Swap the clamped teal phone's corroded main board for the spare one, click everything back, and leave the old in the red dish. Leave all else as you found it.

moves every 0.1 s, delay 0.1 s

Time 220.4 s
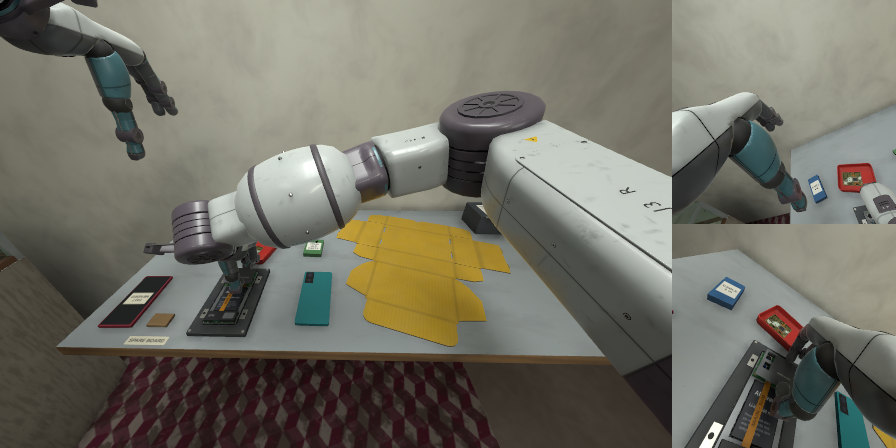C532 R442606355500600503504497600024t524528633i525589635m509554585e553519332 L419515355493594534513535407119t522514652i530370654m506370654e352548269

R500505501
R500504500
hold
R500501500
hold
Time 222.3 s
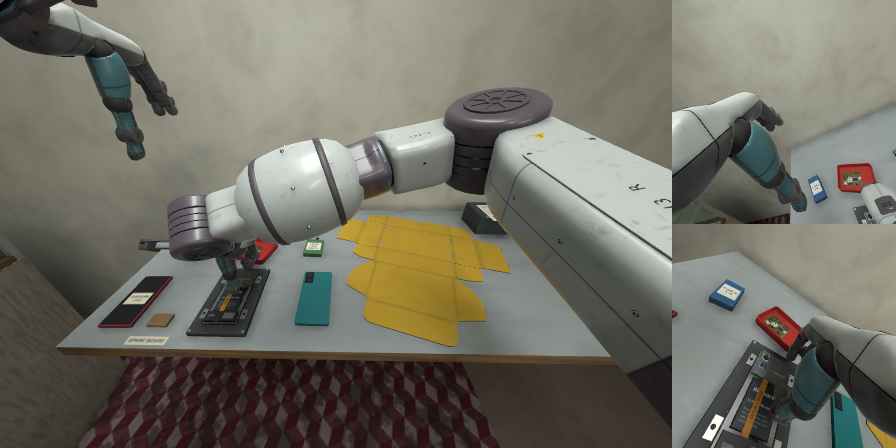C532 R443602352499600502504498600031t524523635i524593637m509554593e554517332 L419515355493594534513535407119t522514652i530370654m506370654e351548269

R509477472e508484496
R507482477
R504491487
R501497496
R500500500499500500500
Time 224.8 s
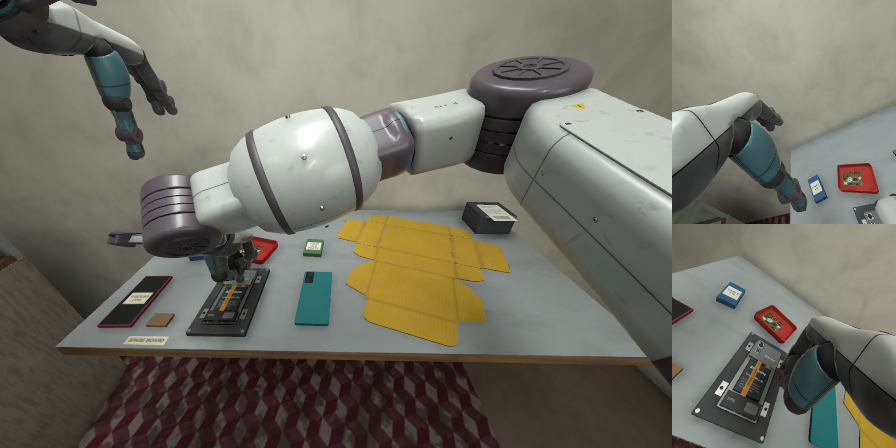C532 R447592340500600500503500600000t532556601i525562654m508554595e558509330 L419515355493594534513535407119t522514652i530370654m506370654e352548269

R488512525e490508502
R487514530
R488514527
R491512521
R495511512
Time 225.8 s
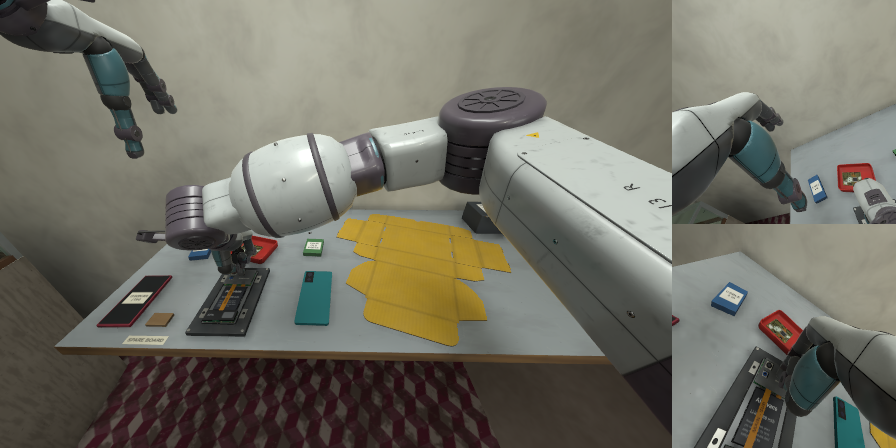C532 R440602356500600500503500600000t530555600i526559653m508554593e552518332 L419514355493594534513535407119t522514652i530370654m506370654e352548269

R500517499i499505502
R500520499i499504502
R500521499i500502501
R500520498i500502501
R500514498i499503501
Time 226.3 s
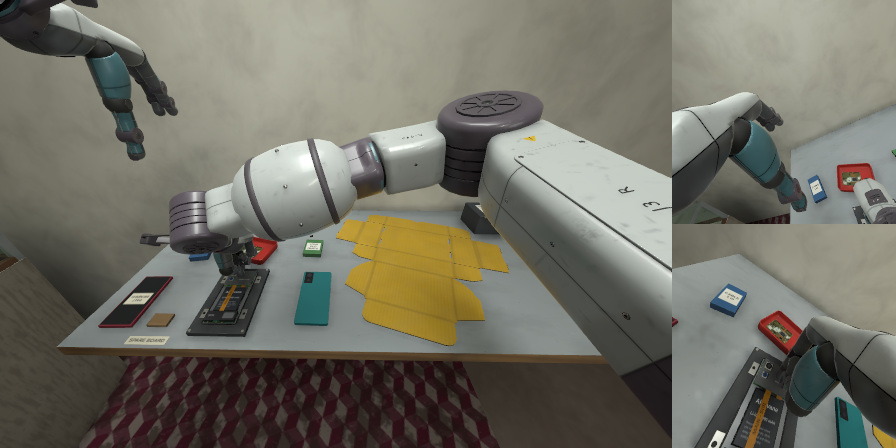C531 R439603357498600502503498600000t530554600i526557653m508554593e551519333 L419515355492594534513535407119t522514652i530370654m506370654e351548270

R499508498i499504501
R499502499i499504501
R499495498e498494499
R500491492i499504501e500491498
R500489483i500502501e499491498
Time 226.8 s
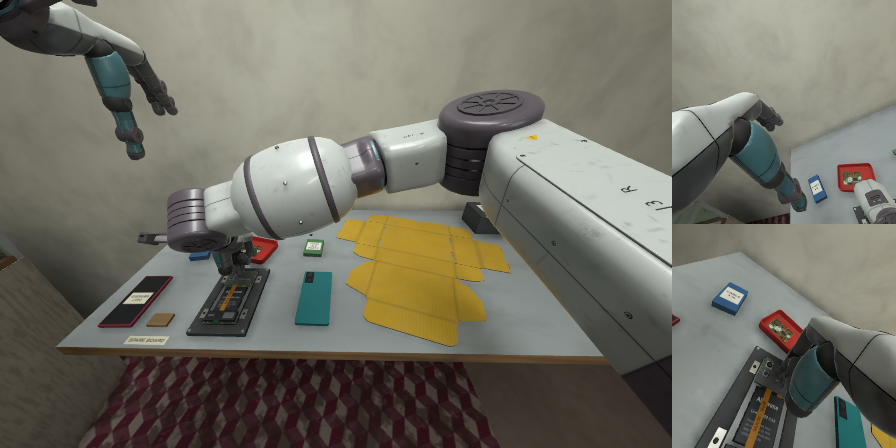C532 R440602356499600500503500600000t530554600i526559653m508554593e552518332 L419515355493594534513535407119t522514652i530370654m506370654e352548269

R500494470i500501500e496492498
R499496461i500499500e493493498
R499500456i500499500e489495498
R499501457e490497499
R498501464i500499500e490497499
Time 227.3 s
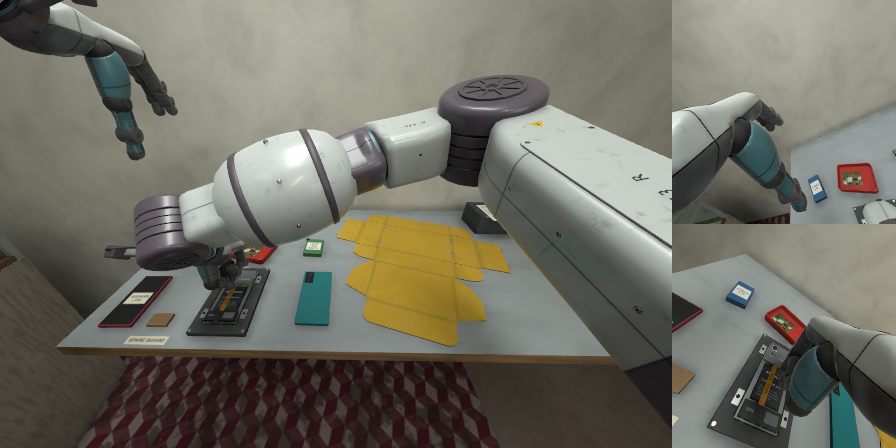C532 R440599340499600500503500600000t530555600i526560654m508554593e549514331 L419515355493594534513535407119t522514652i530370654m506370654e352548269

R499502472
R500506483
R500507492
R500509497
R499508499
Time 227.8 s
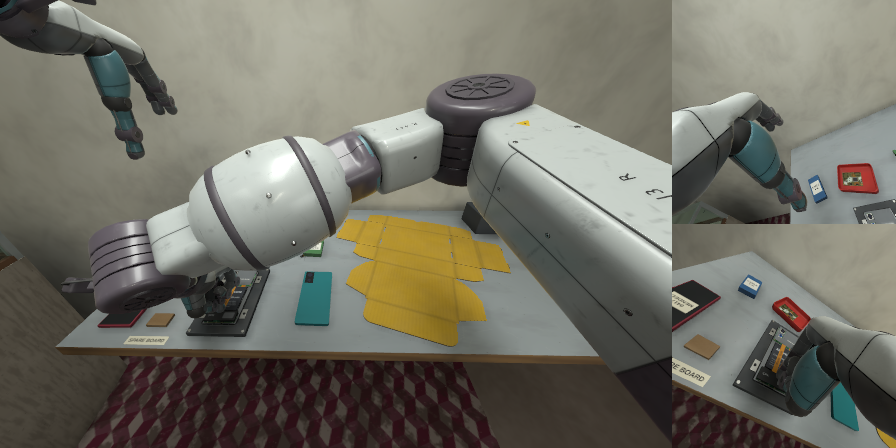C532 R439601327500600500503500600000t530555600i526560654m508554593e545514331 L419515355493594534513535407119t522514652i530370654m506370654e352548269

R499508500
R500511500
R500515500
R500518500e496508501
R499519499e496505501
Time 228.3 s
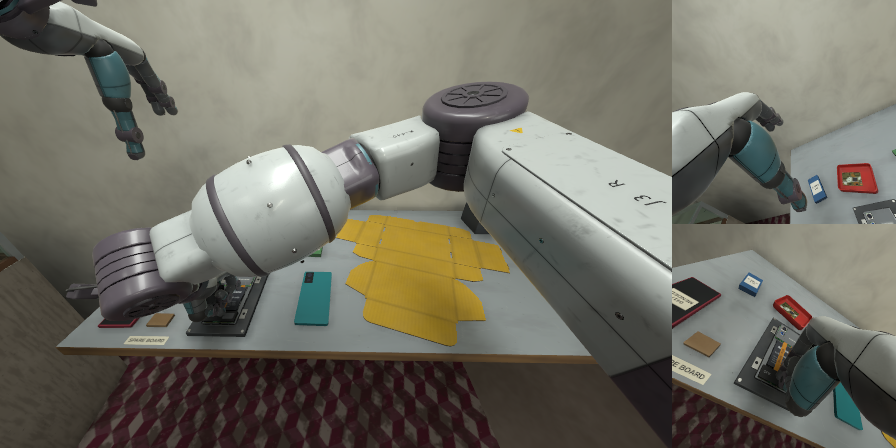C531 R439603328499600501503499600000t530555600i526558653m508554593e545516332 L419514355492594534513535407119t522514652i530370654m506370654e351548269

R499518498e496506501
R499513498
R499508498498499498500
R499502498i499503501
R499495499
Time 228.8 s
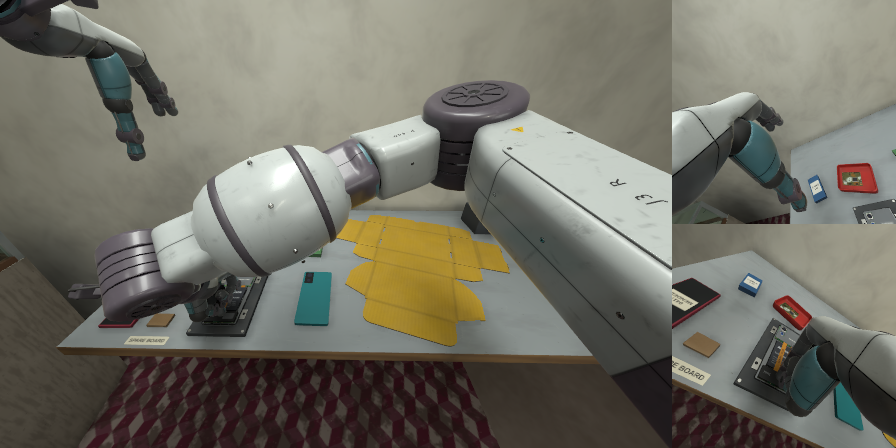C532 R439603328499600501503499600000t530554600i526558653m508554593e545516332 L419515355492594534513535407119t522514652i530370654m506370654e351548269

R502488503i500502501
R507482508e512487498
R515480515i500499500e522486498
R521480522e529488498
R522484523e529492498
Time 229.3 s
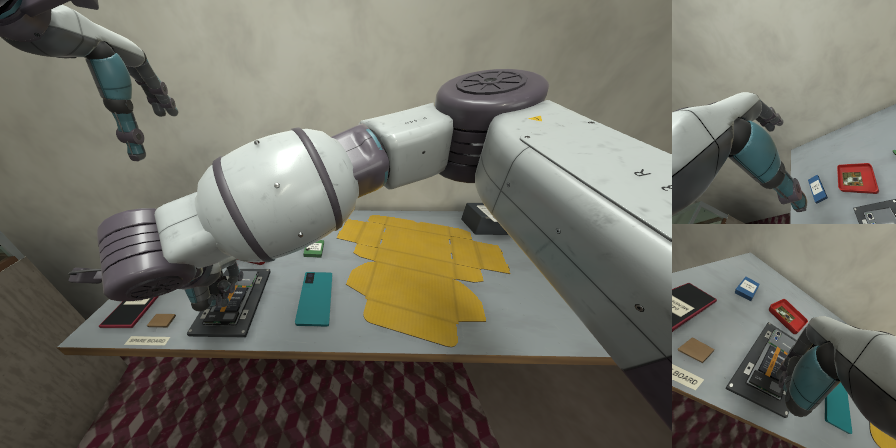C532 R442597331500600500502500600000t530555600i526561654m508554593e550512331 L419515355493594534513535407119t522514652i530370654m506370654e352548269

R518487520
R510493511i500499500
hold
R500500500
hold
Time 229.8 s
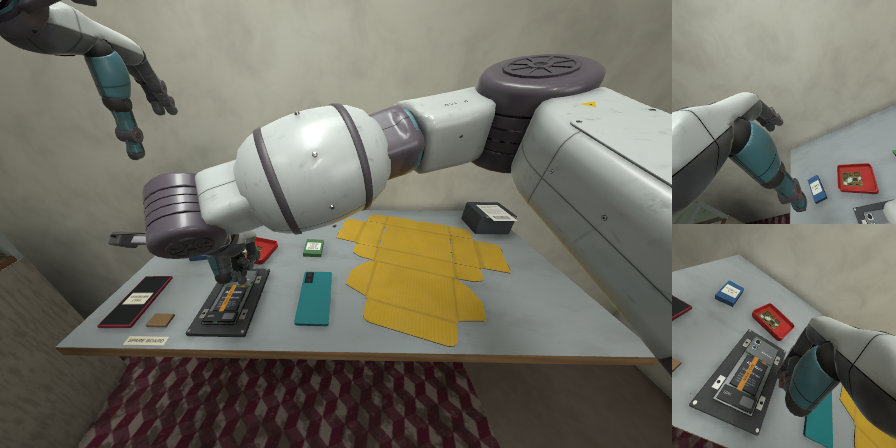C532 R449591338500600500502500600000t530555600i526560654m508554593e560509330 L419515355493594534513535407119t522514652i530370654m506370654e351548269

hold
hold
Rt500501502i500503501
Rt498498520i497520504
Rt495478546i496541505
Rt493444550i497554501
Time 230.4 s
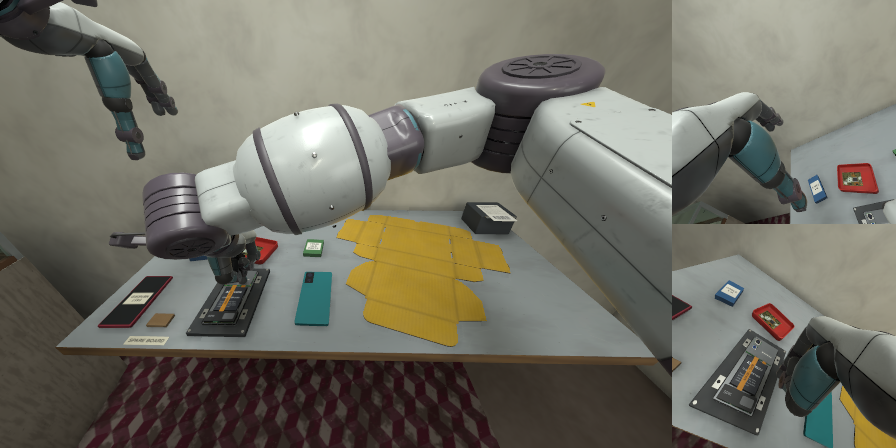C532 R450591338500600500502500600000t530555604i525565655m508554593e560509330 L419515355493594534513535407119t522514652i530370654m506370654e352548269

Rt494439532i498551496
Rt496453509i499534494
Rt499477498
Rt499491498i500506498
hold
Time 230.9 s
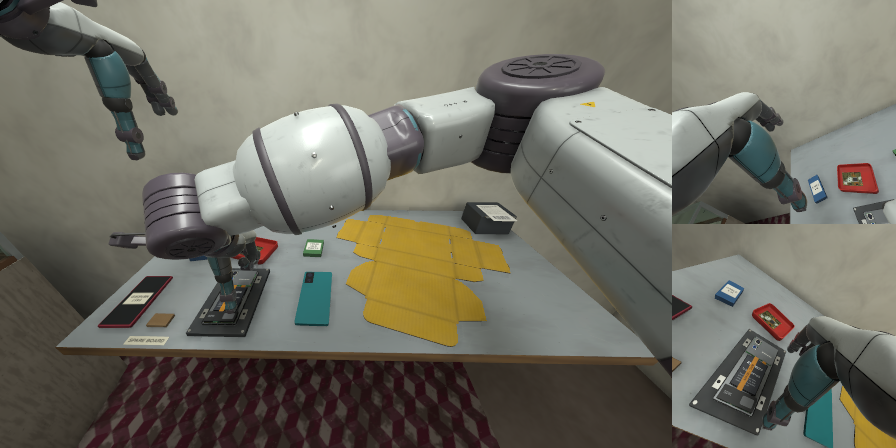C532 R450591338500600500502500600081t522490653i521628653m508554593e560509330 L419515355493594534513535407119t522514652i530370654m506370654e352548269

Rt499503501
R503501502t500507501i500497501
R508503505t500510501i500493502
R515505509t500512501i500490502
R521506512i500489501e521503499
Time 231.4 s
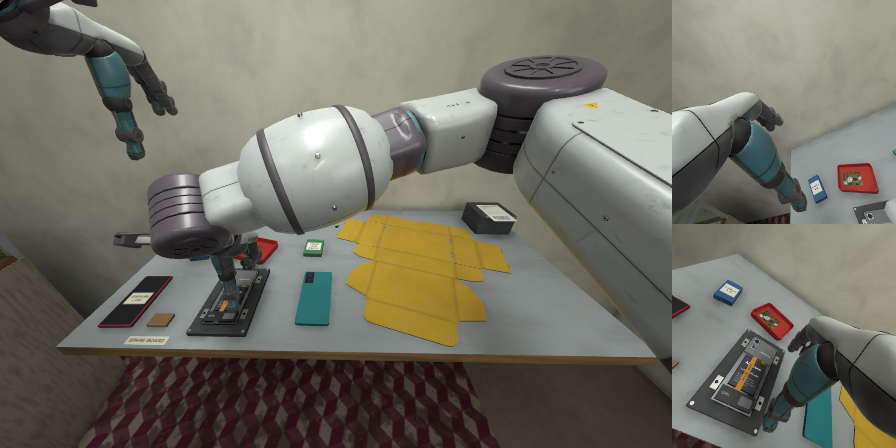C532 R451591339500600500502500600078t521492653i522626654m508554593e562509330 L419515355493594534513535407119t522514652i530370654m506370654e352548269

R529508517499500500500t500506500i500490500e531504498
R537511521i500490500e539505496
R542513524499500500500i500490500e545509495
R543513525499500500500t500500498i500489496e545509493
R543513525499500500500t500504499i501489490e545509491
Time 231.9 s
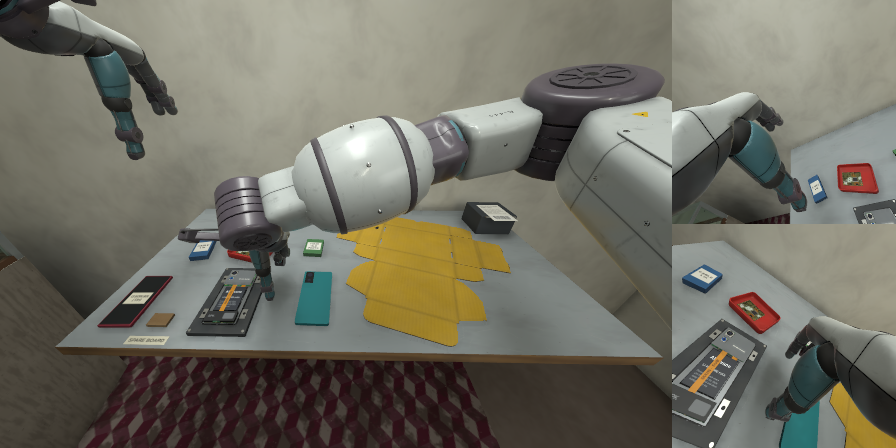C532 R467596348500600499502501600059t521503654i522609655m508554593e579512329 L419515355493594534513535407119t522514652i530370654m506370654e352548269

R543514524498500500500t500508500i502490485e543511490 Le500500500
R538511523t500509499i501496492e537509490
R532509519t501510493i501497492
R521508511t502512485i501497495
R509502505t502511486i499500500
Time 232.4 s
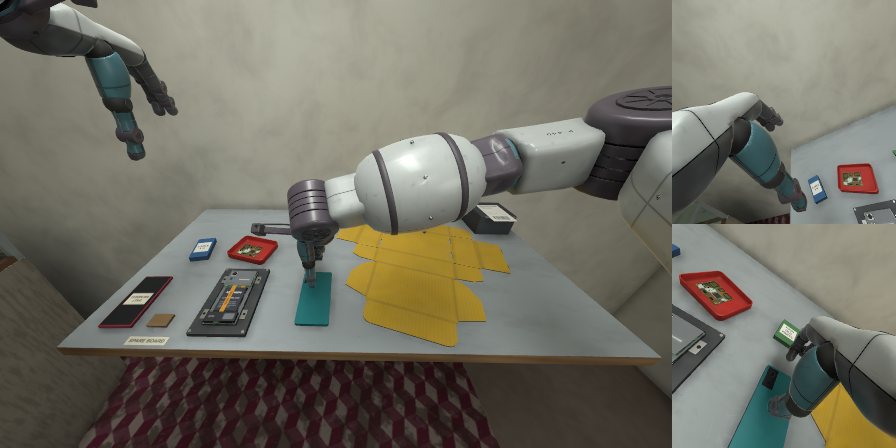C532 R487603360500600496502504600042t522513652i523596641m508554593e599518324 L419515355493594534513535407119t522514652i530370654m506370654e351548269

R501500501t500511497i501492496m500500498
Rt499497501i500499498m500500499
Rt500500494
R500500500t502507491i501496498m500500499
R499502500t501501495i500502500m500500501
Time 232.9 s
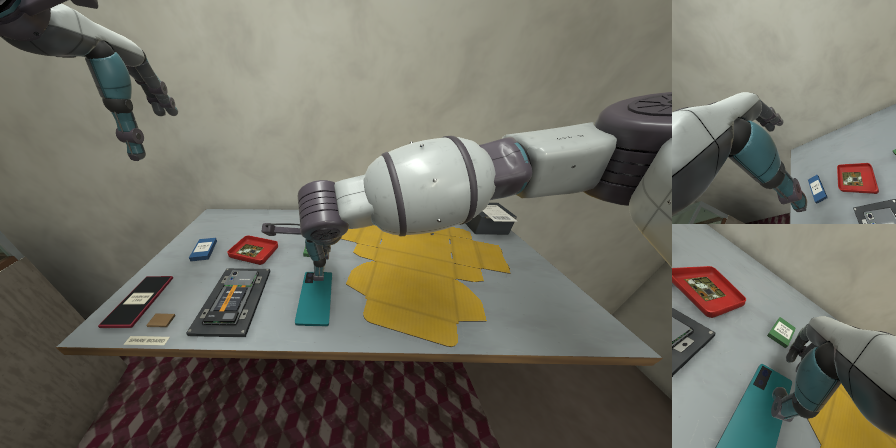C532 R490603361500600497502503600030t523522641i524591636m508554592e601518323 L419515355493594534513535407119t522514652i530370654m506370654e352548269

R494506499500501500500t501499498
R489511497
R487514496t500498499
R488515497500501500500e485504507
R492513498
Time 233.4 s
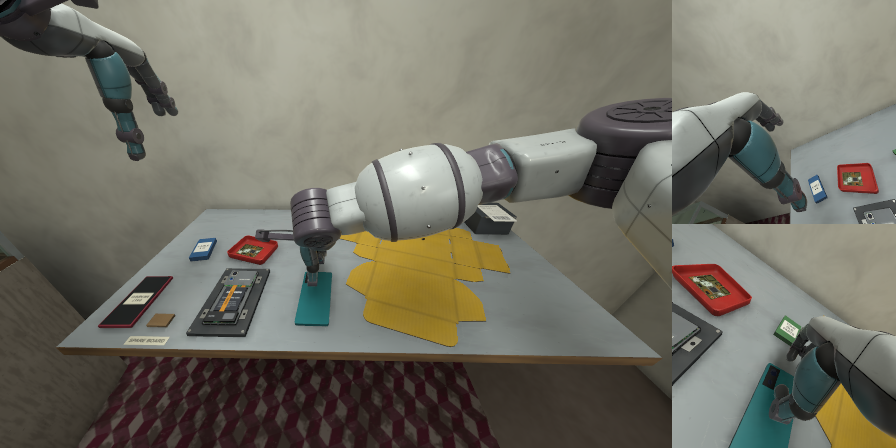C532 R486607360500600496503504600029t524524634i524593636m508554593e597521325 L419515355492594534513535407119t522514652i530370654m506370654e352548269

R497511499
R499507500
R500505500
R500503500
hold
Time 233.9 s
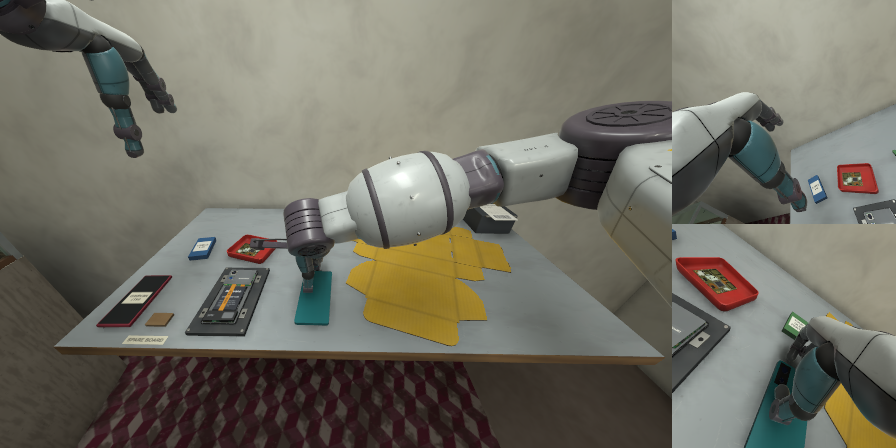C532 R484611359500600497504503600030t524524634i524593636m508554593e594521326 L419514355493594534513535407119t522514652i530370654m506370654e352547269

Rt500499501
hold
Rt500501500i500498499
Rt500505500i500495499
Rt500509500i501491500
Rt500511500i501489500
Rt500510500i500497500
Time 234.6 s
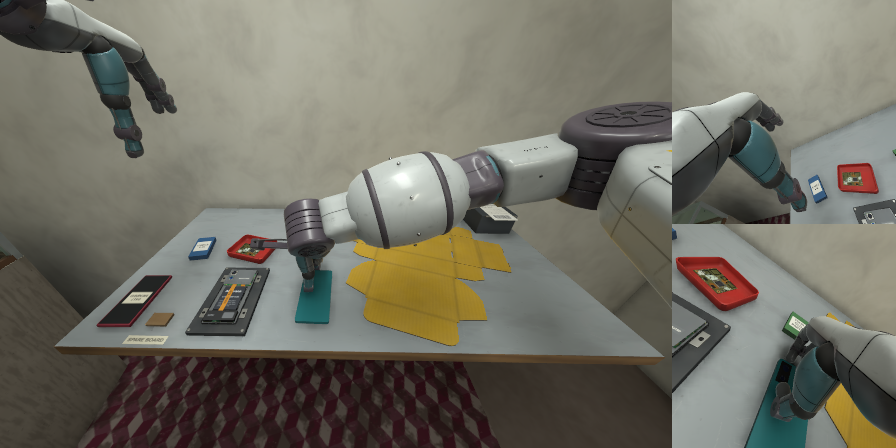C532 R484611359500600496504504600022t524529633i525588636m508554593e594521326 L419514355493594534513535407119t522514652i530370654m506370654e352547269

Rt501499500
Rt501502498i501494497m500500497
Rt501505497i502489495m500499496
Rt501507498i502489496
R500500499t501510498i502488496m500500496
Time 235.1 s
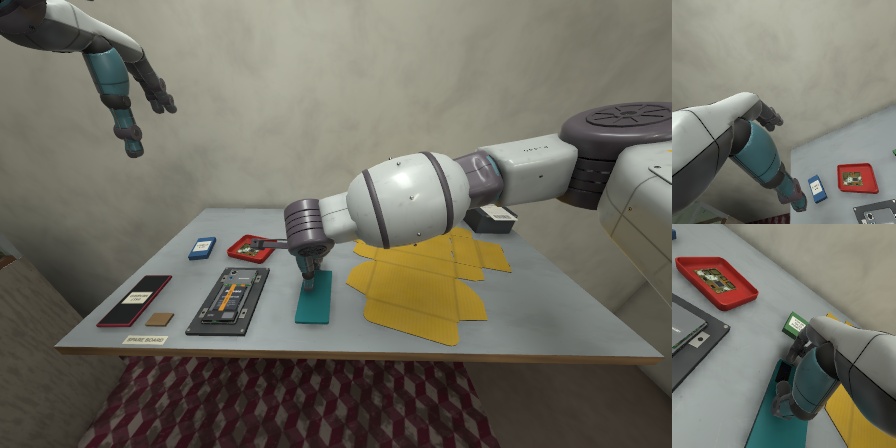C532 R484611359500600496504504600021t524529633i525587635m508554590e594521326 L419514355493594534513535407119t522514652i530370654m506370654e352547269

R500499500m500500496
R500496500m500500496
R500492500m500500496
R499486500
R494481500t501510496m500500496
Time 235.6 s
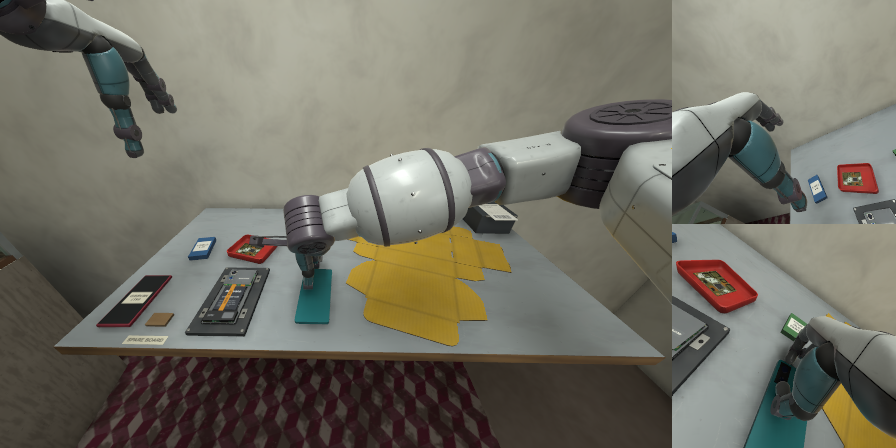C532 R484609359500600496504504600021t524529634i525586636m508554584e594521326 L419514355493594534513535407119t522514652i530370654m506370654e352547269

R481479499e482488503
R467482498m500500497e469488507
R456490498m500501498e459493510
R450497499e451498511
R448500499m500502498e449501510
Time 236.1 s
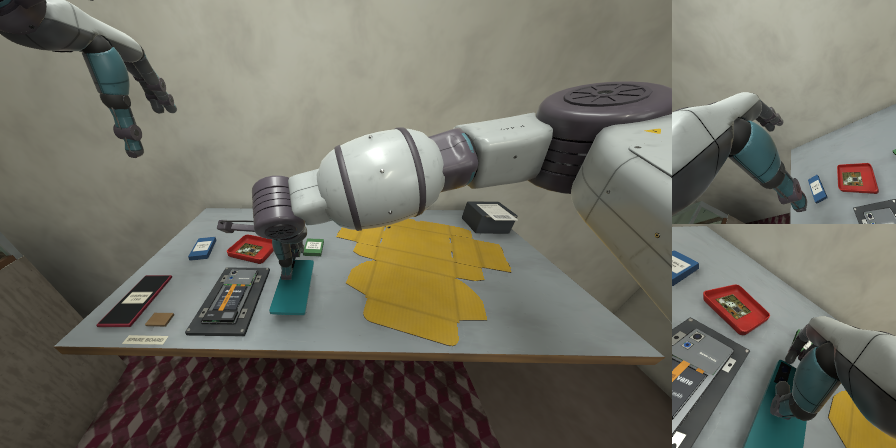C532 R469601359500600496504504600021t524529634i525586636m509555580e584516328 L419514355492594534513535407119t522514652i530370654m506370654e352547269

R448500498500499500500e450503508
R449501497e450504505
R451500498e452503503
R457500499e460502501
R467502499e470503500
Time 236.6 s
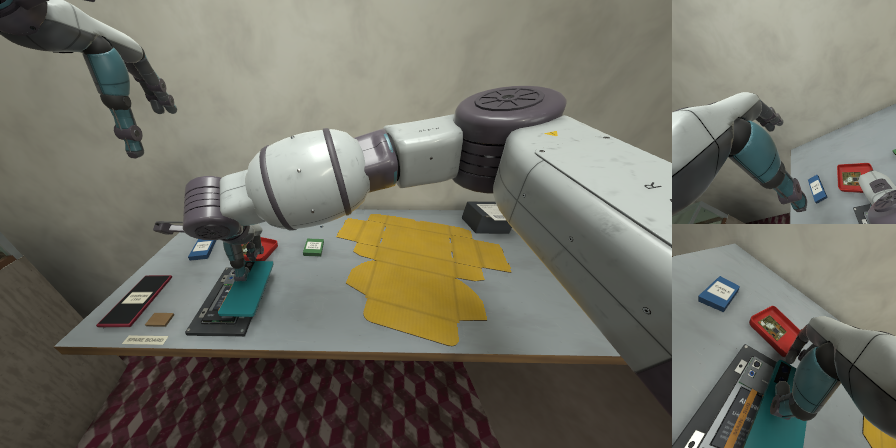C532 R443601358501600496503504600022t524529634i525586636m508556578e557517332 L419514355492594534513535407119t522514652i530370654m506370654e352547269

R479505499
R488507500
R494506500
hold
hold
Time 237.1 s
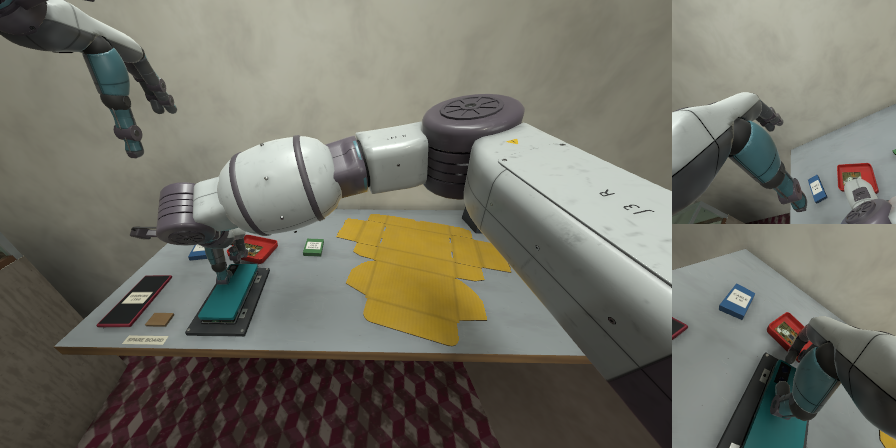C532 R434603358500600496503504600022t524529634i525586636m508556578e546519332 L419514355492594534513535407119t522514652i530370654m506370654e352547269

hold
R501503499500499501500
R500506499
R500507499500499500500
R500504499
R500502499
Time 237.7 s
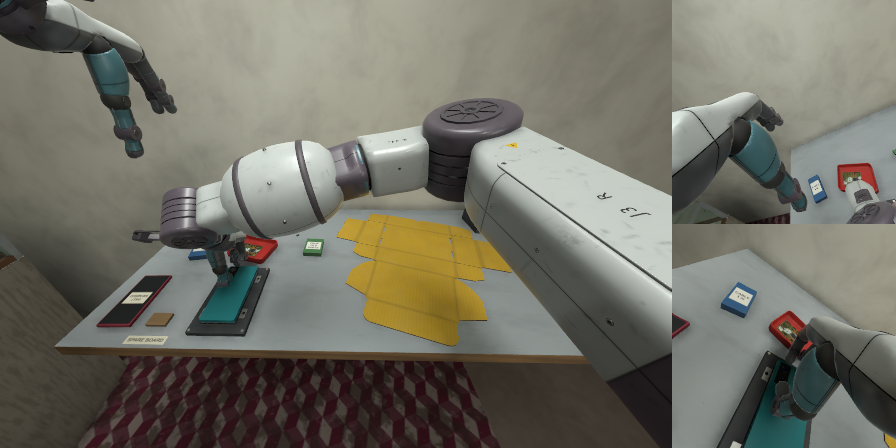C532 R434605357500600496502504600022t524529634i525586636m508556578e547521332 L419514355493594534513535407119t522514652i530370654m506370654e352547269

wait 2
Rt500508497i501492497
Rt500503499i500497499
Rt500499500i500501500
hold
Rt500498500i500501500
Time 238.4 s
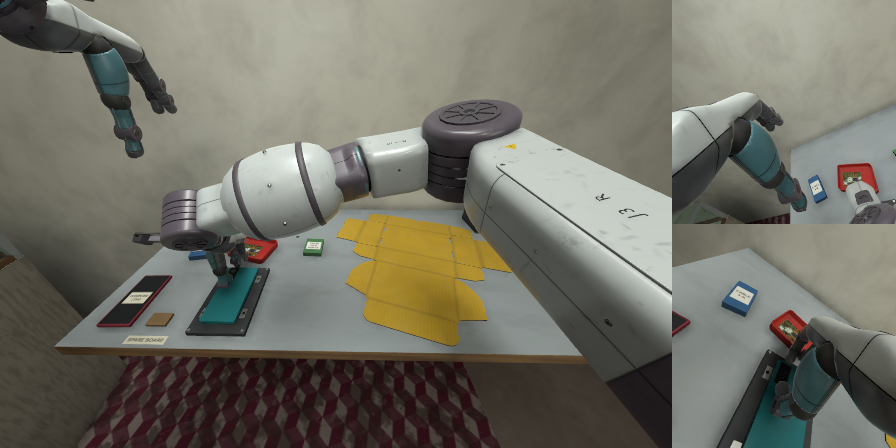C532 R434606357500600496502504600022t524529634i525586636m508556578e547521333 L419514355493594534513535407119t522514652i530370654m506370654e352547269

Rt500497500i500504500m500499504
Rt500497500i499505500m500499507
Rm500500507
Rm500500507
Ri500500499m500500507
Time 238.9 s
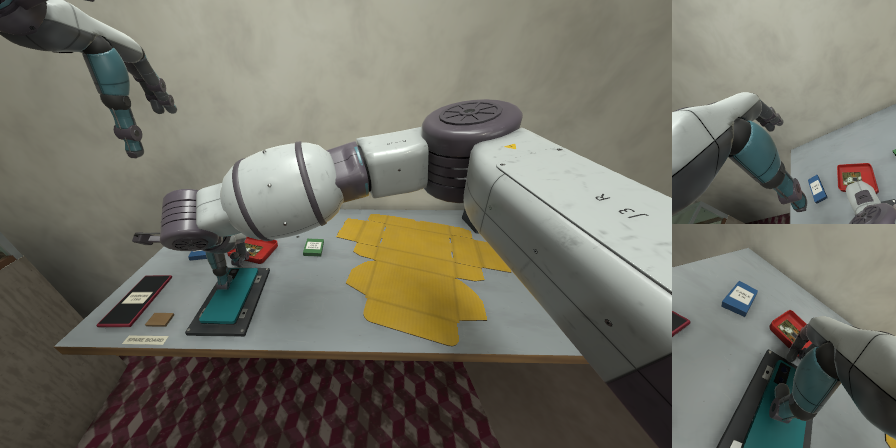C532 R434606357500600496502504600028t524525634i524591636m508555585e547521333 L419514355493594534513535407119t522514652i530370654m506370654e352547269

Rm500499506
R501496498m500499504
R503492495
R507491489501500500500m500500501
R511492482502500500500e508488499
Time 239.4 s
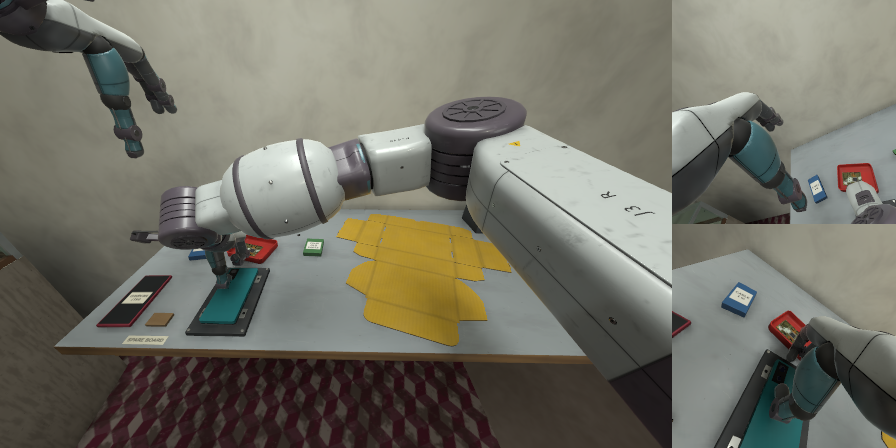C532 R435604356500600497502503600027t524525634i525591635m508554592e548520332 L419514355493594534513535407119t522514652i530370654m506370654e352547269

R516494474504501500500
R519496468504501499500
R518496470503500499500
R515497475502500499500e506491498
R509499486
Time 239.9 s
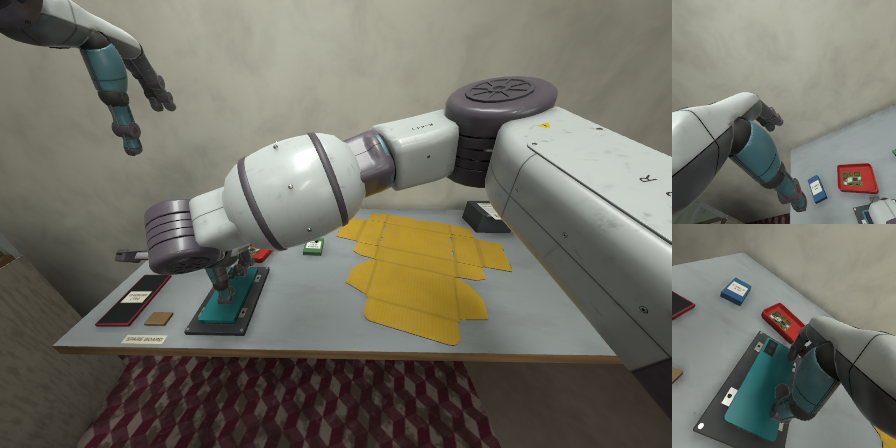C532 R444600342500600503502497600027t524525634i525591635m508554593e553515332 L419513355493594534513535407119t522514652i530370654m506370654e352547269

R503500495
hold
hold
R494502503
R489505506
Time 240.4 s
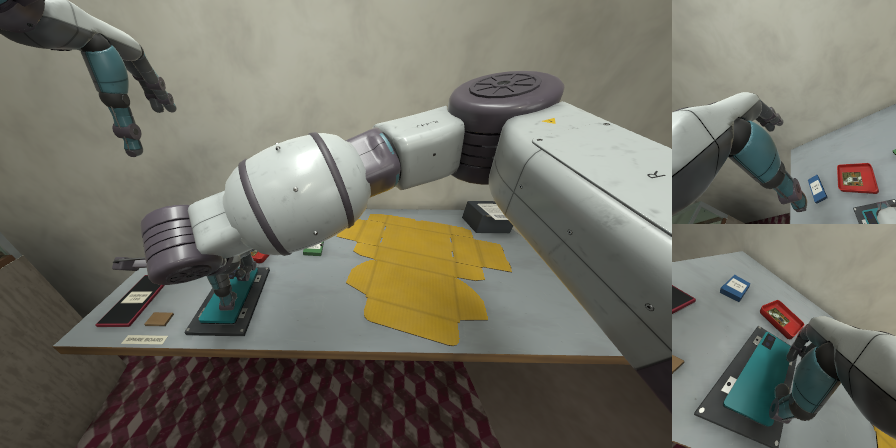C532 R445600340500600503502497600027t524525634i525591635m508554593e554513331 L419513355493594534513535407119t522514652i530370654m506370654e352547269

R487508507
R489509506
R493509504
R496509502
R499507501
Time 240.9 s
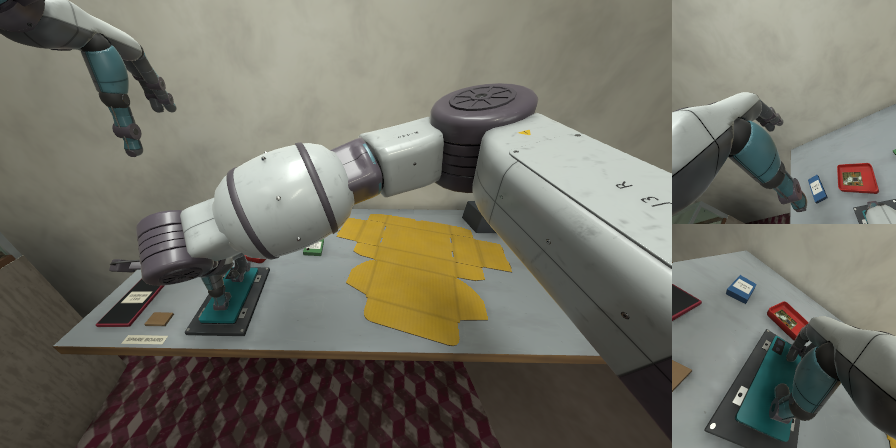C532 R440604343501600503502497600027t524525634i525591635m508554593e549517332 L419513355493594534513535407119t522514652i530370654m506370654e352547269

R500506500
R500508500e498501500
R500512501
R501516501i500500501
R501520501
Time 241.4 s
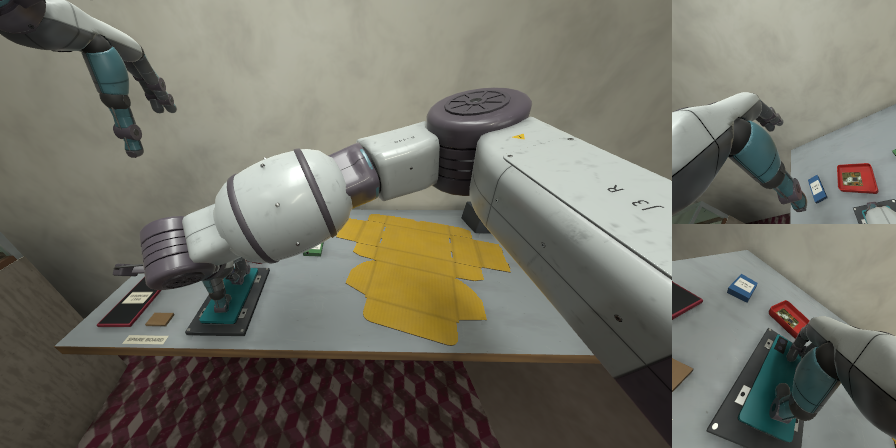C531 R439606343500600503502497600027t524526632i525592634m508554593e547518333 L419513355492594534513535407119t522514652i530370654m506370654e351547270

hold
Rt500501502i500498501
R501514502t501504501i501495500m500500497
R501508502t501508500i501491499m500499496
R501502502
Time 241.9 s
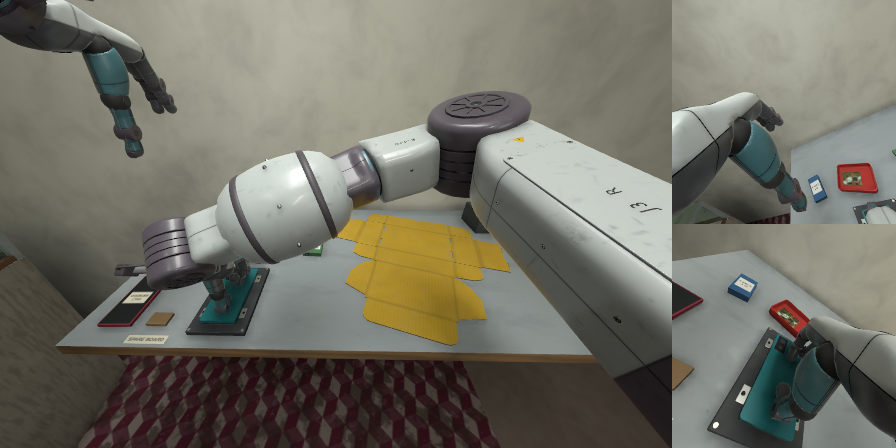C531 R439607343499600503502497600026t524527631i525591633m508555591e548519333 L419514355492594534513535407119t522514652i530370654m506370654e351548270

R501495502m500500496e500495499
R503489500t500501501i500500501m500500496e502491499
R506485496t500492502i499507502m500501505e507488498
R513486492e512489498
R519487490e518488498
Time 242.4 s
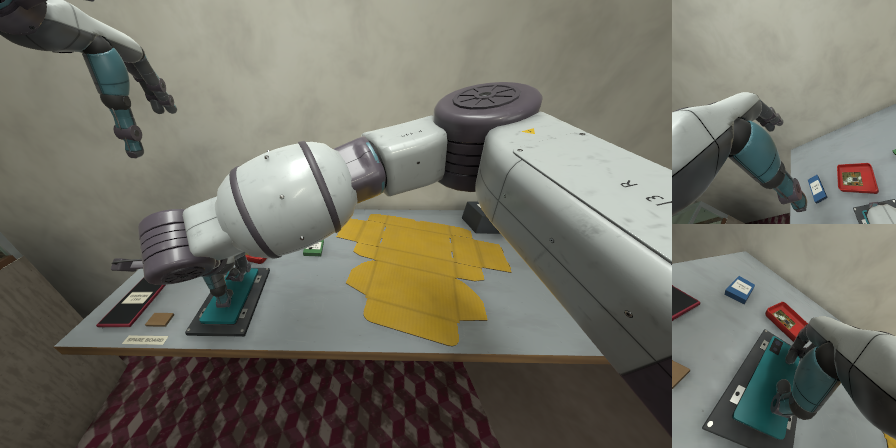C532 R441602342500600503502497600021t525529633i525587634m509554589e550516332 L419514355493594534513535407119t522514652i530370654m506370654e352547269

R521491490
R518493491
R511497494
hold
hold
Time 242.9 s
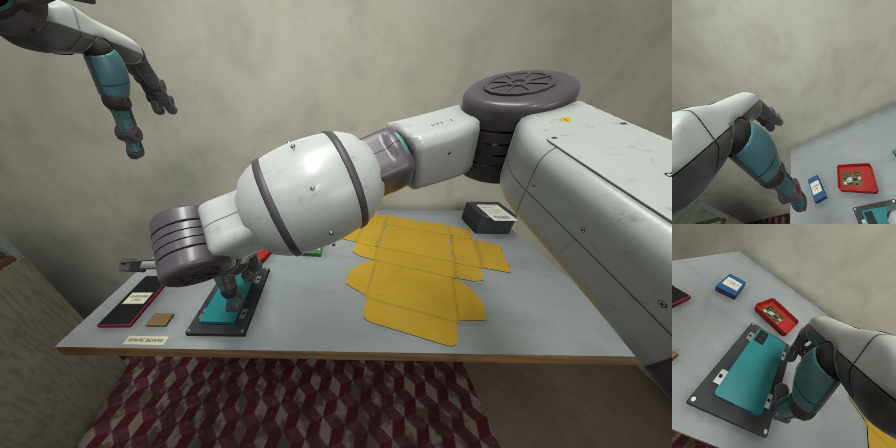C532 R449599338500600504502496600027t525525633i525590635m508555593e558513331 L419514355493594534513535407119t522514652i530370654m506370654e351548269

hold
R508491496t499498500i499502500
R518481491t498495506i498505506
R526470488t496492512i497507511e527481493
R530466485t497491516i497510516e530476490
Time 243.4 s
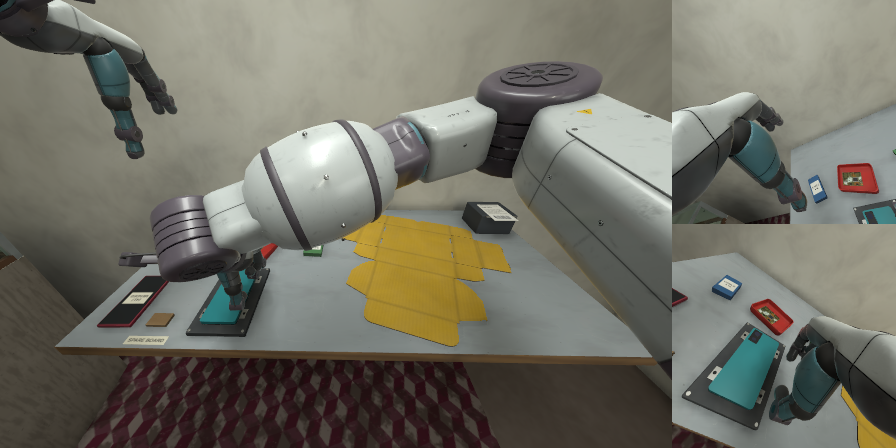C532 R454594336500600504502496600032t524522637i524594638m508555593e561511330 L419514355493594534513535407119t522514652i530370654m506370654e352548269

R532463485t498492513i498509513e534475488
R533463484t502489509i500506508e535478487
R532465485t501489504i500510503e535479486
R530467486t501489501i500512501e533482486
R524472489t500488500i500513500e526484487
